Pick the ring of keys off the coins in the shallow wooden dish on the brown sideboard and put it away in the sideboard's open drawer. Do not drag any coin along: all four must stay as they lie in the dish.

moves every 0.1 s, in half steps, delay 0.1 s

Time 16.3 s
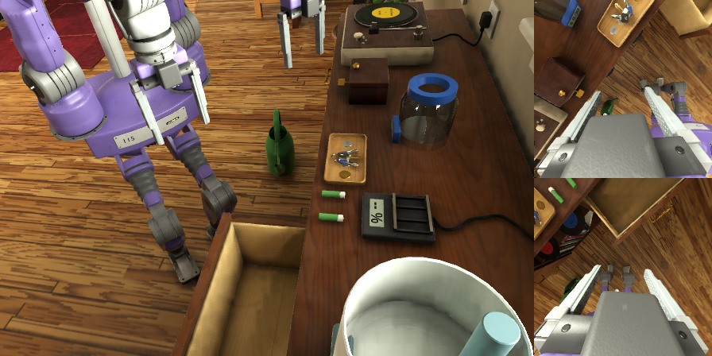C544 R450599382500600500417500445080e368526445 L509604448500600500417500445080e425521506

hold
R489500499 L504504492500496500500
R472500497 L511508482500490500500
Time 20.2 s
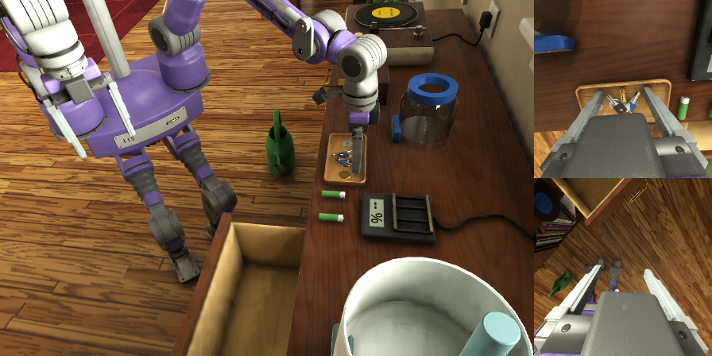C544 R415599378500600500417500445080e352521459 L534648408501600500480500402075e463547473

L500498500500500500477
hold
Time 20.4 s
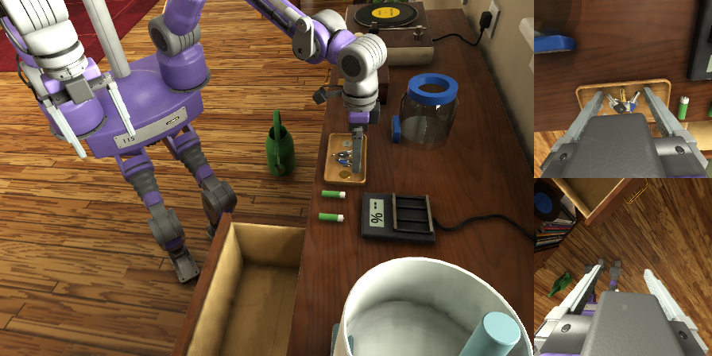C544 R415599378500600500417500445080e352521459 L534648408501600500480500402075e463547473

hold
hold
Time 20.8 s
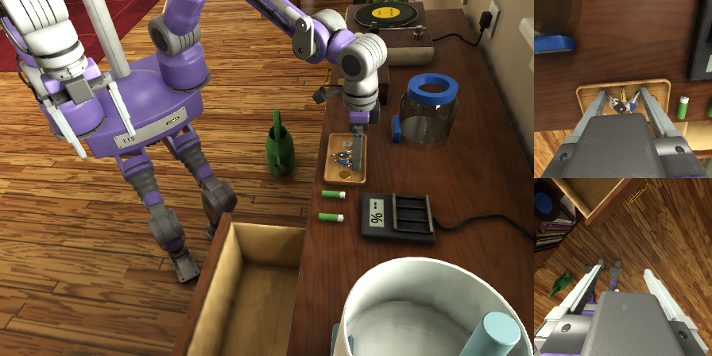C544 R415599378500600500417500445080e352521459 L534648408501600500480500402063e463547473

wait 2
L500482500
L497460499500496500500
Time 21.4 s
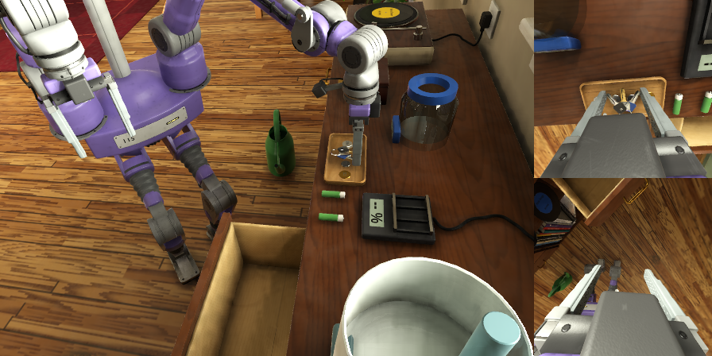C544 R415599378500600500417500445080e352521459 L534643408501600500483500401063e462546474

L450446451500466500500
L430474435498464501500
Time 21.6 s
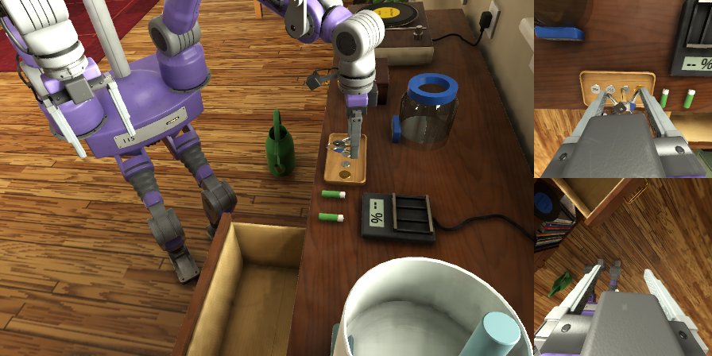C544 R415599378500600500417500445080e352521459 L528634402500600500498500400062e458543474

L421494425498466501500
L417500422500468500500
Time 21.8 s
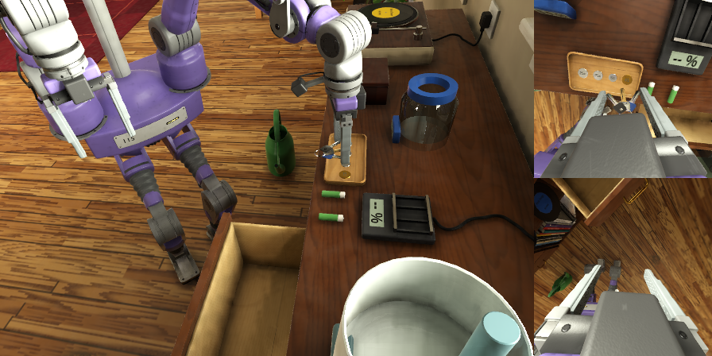C544 R415599378500600500417500445080e352521459 L522633397500600500508500400062e456543473

L417504422500470500500
L417504422498470501500
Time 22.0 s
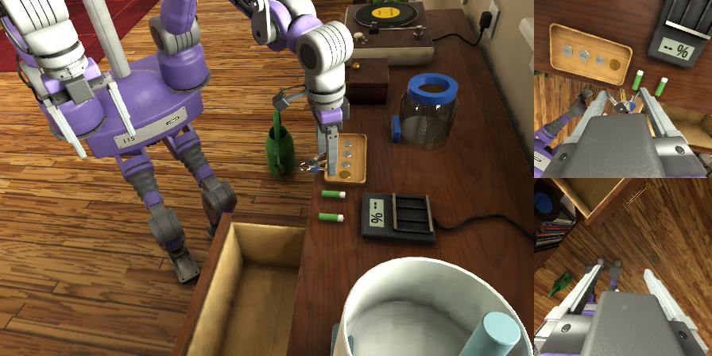C544 R415599378500600500417500445080e352521459 L510633386501600500522500403062e452544469

L419504421498468501500
L419504421501468502500
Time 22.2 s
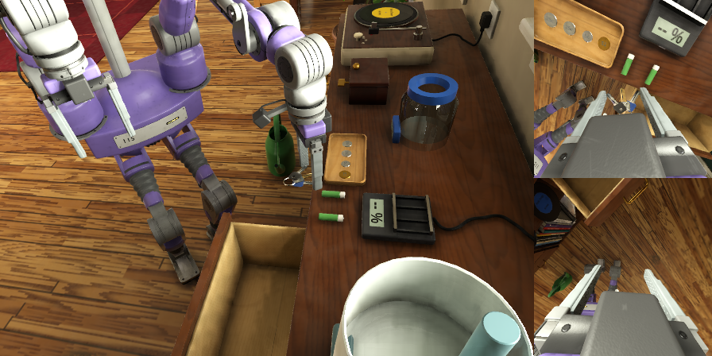C544 R415599378500600500417500445080e352521459 L502634378501600500534499406062e450546465

L419506421501468502500
L420510423498468501500
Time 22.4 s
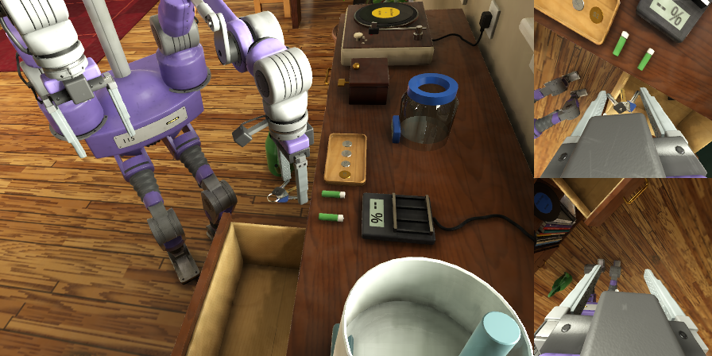C544 R415599378500600500417500445080e352521459 L493634369500600500545500411062e448549460

L424524428498466501500
L430542435498464501500
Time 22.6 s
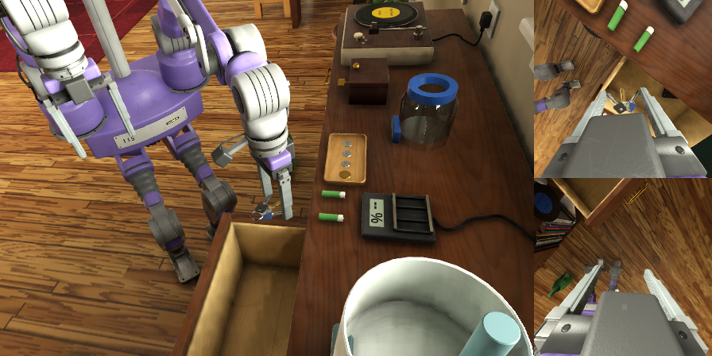C544 R415599378500600500417500445080e352521459 L484637362500600500556500417062e446553456

L445566449500462500500
L463588464500462500500
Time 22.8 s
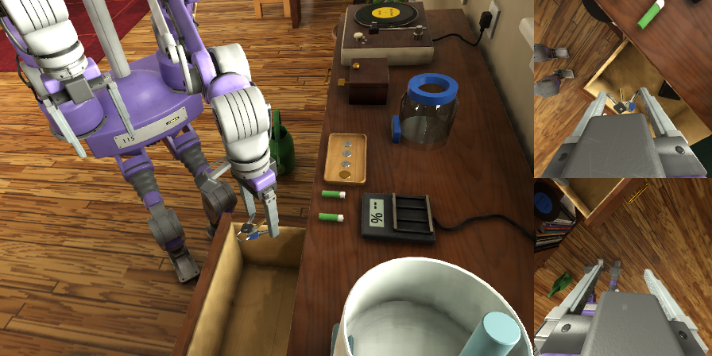C544 R415599378500600500417500445080e352521459 L478643356500600500567500426062e445558452

L481602481498464501500
L491608492498466501500
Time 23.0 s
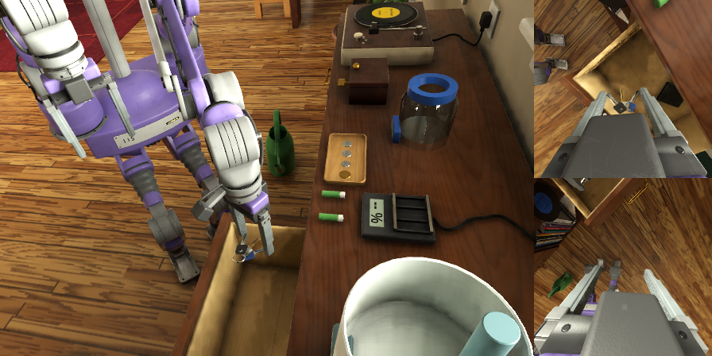C544 R415599378500600500417500445080e352521459 L476654353500600500576499435062e444562448

L497610499500470500500
L500612500500476500500
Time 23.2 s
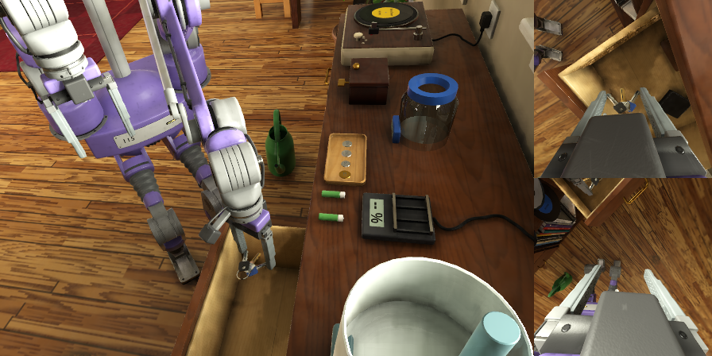C544 R415599378500600500417500445080e352521459 L475666353500600500583499445063e445567446

L503612501500486500500
L501610502
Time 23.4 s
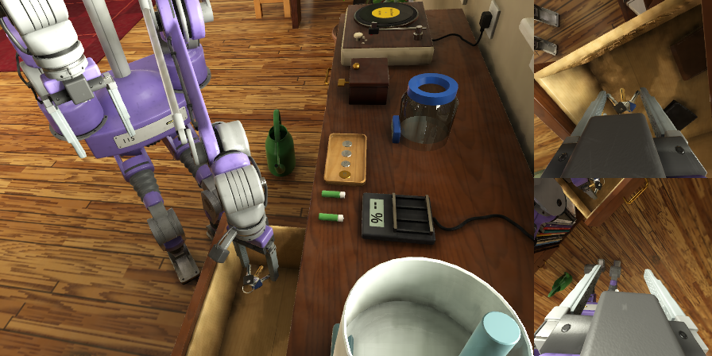C544 R415599378500600500417500445080e352521459 L475679353500600500587499450063e446574443

L500602500
L500588500
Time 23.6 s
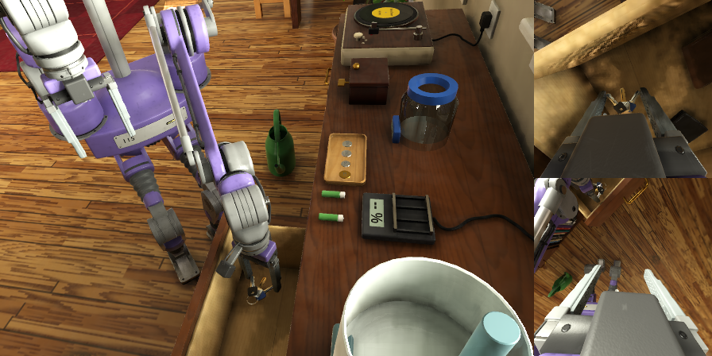C544 R415599378500600500417500445080e352521459 L475690353500600500587499450063e447581441

L500562500
L500538500
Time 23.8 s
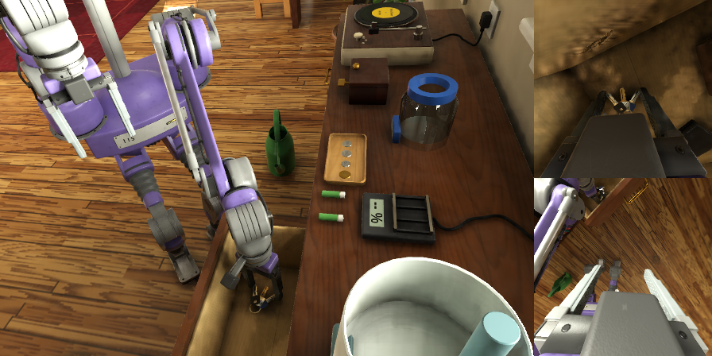C544 R415599378500600500417500445080e352521459 L475697353500600500587499450063e447586439

L500518500
hold
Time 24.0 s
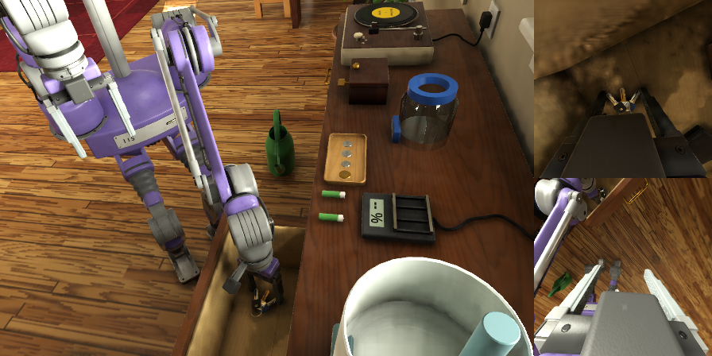C544 R415599378500600500417500445080e352521459 L475700353500600500587499450063e447588439

hold
L500500500500500500513
hold
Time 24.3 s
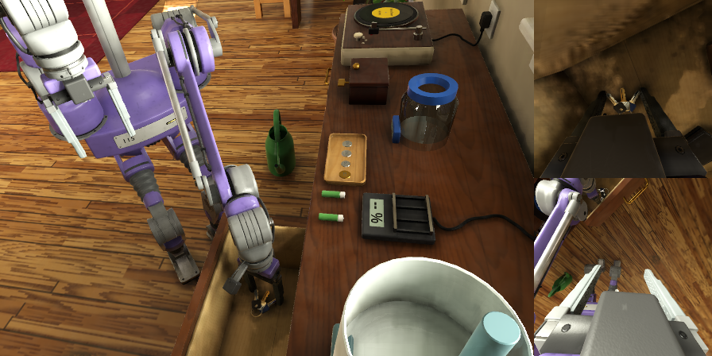C544 R415599378500600500417500445080e352521459 L475700353500600499587499450063e447588439

hold
hold
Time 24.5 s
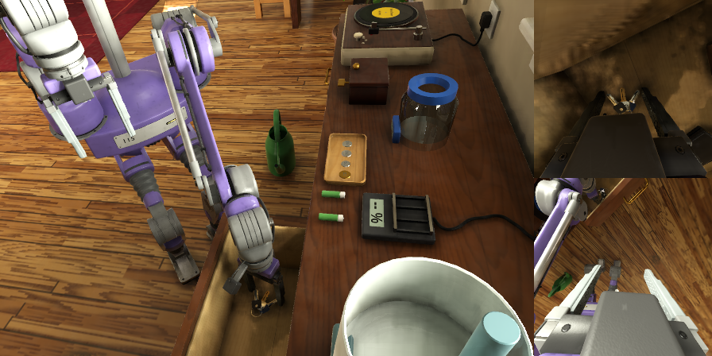C544 R415599378500600500417500445080e352521459 L475700353500600499587499450076e447588439

L500496500
L500480500
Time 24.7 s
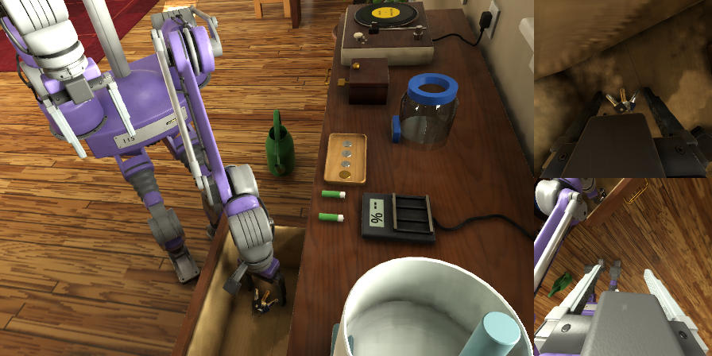C544 R415599378500600500417500445080e352521459 L475700353500600499587499450076e447588439

L500456500
L500426500
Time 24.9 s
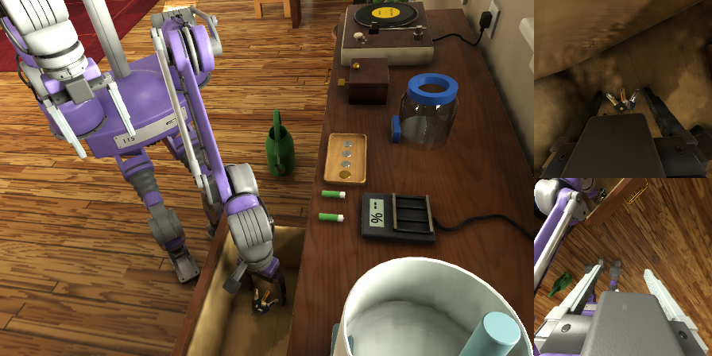C544 R415599378500600500417500445080e352521459 L475697353500600499587499450076e447584440

L499404498
L498392501
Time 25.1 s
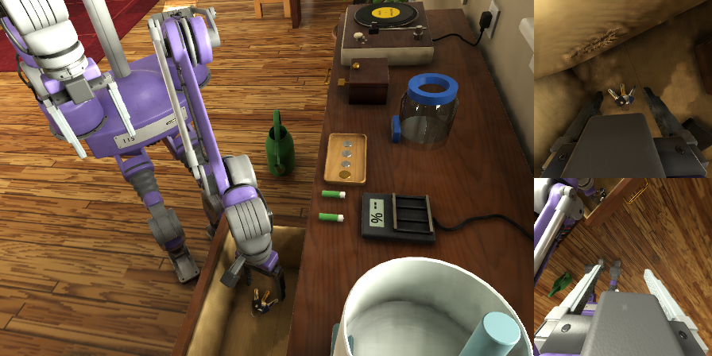C544 R415599378500600500417500445080e352521459 L475688353500600499587499450076e447578442

L500390500
L500390500
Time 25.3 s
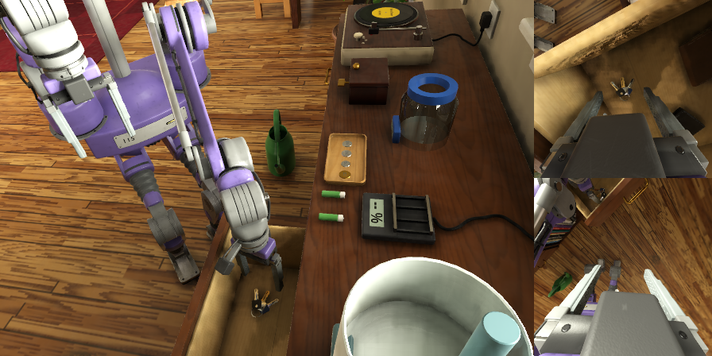C544 R415599378500600500417500445080e352521459 L475676353500600499587499450076e446571444

L500390500
L500392500
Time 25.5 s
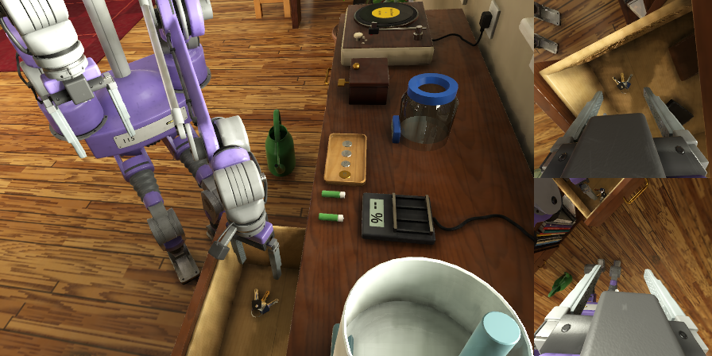C544 R415599378500600500417500445080e352521459 L475664353500600499587499450076e445565447

L500398500
L500420500
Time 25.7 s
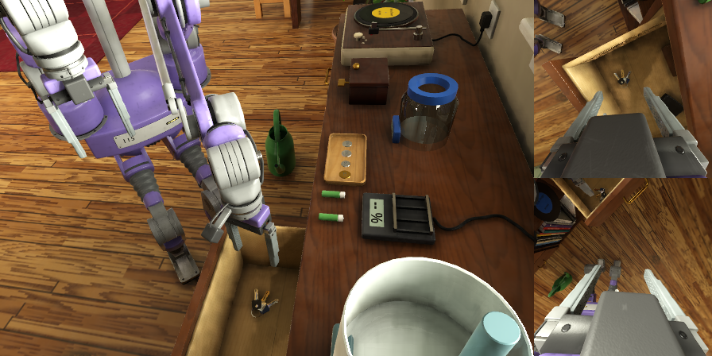C544 R415599378500600500417500445080e352521459 L475652353500600499587499450076e444561449

L500446500
L500474500
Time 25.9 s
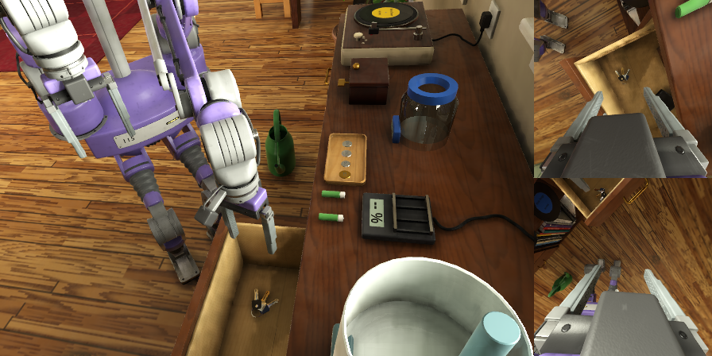C544 R415599378500600500417500445080e352521459 L475646353500600499587499450076e444560450

hold
hold
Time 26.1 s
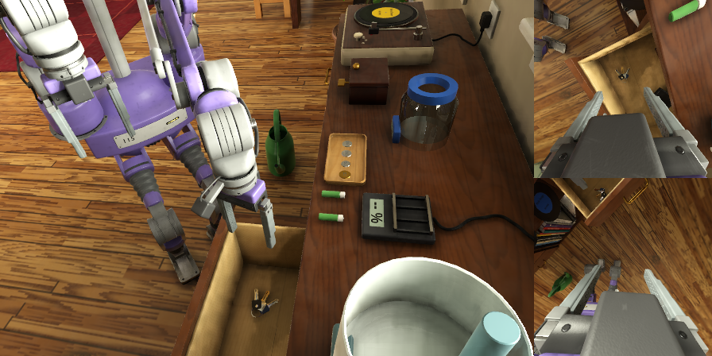C544 R415599378500600500417500445080e352521459 L475642353500600499587499450076e444559451

hold
hold
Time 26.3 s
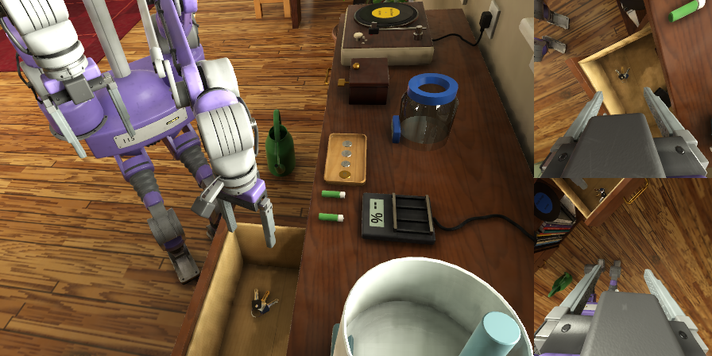C544 R415599378500600500417500445080e352521459 L475642353500600499587499450076e444559451

hold
hold
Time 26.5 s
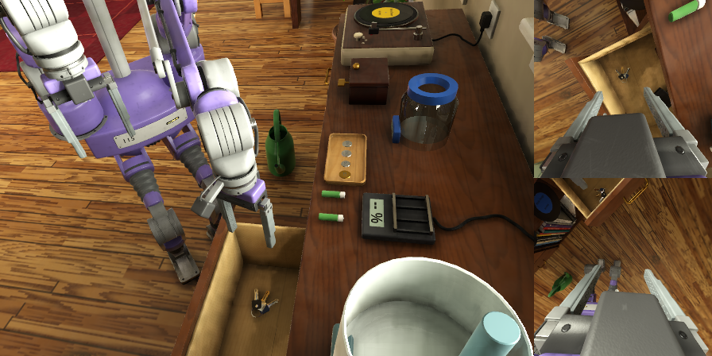C544 R415599378500600500417500445080e352521459 L475642353500600499587499450076e444559451

hold
hold
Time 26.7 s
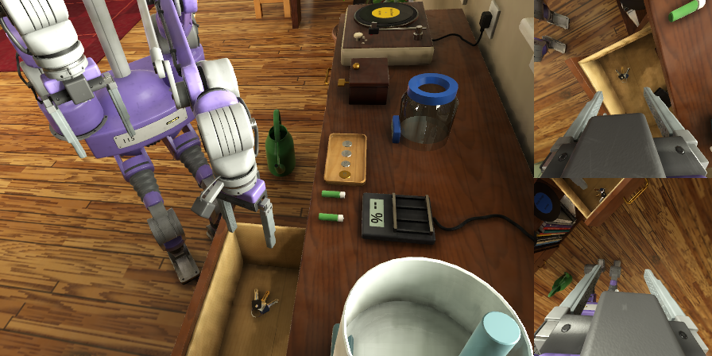C544 R415599378500600500417500445080e352521459 L475643353500600499587499450076e444559451

hold
hold
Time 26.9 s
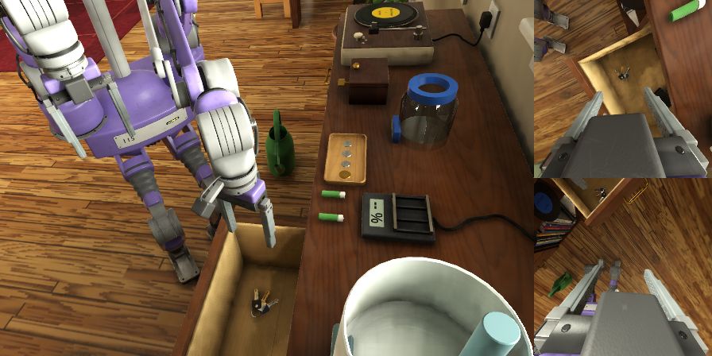C544 R415599378500600500417500445080e352521459 L475643353500600499587499450076e444559451

done
